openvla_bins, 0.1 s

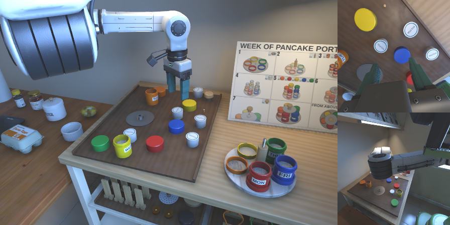R 33 -72 829, 5 84 53, 57 41 -71, 64. Base. Camera 531, -5 -84 -54

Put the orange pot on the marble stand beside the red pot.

118 120 141 128 122 125 172 128 128 128
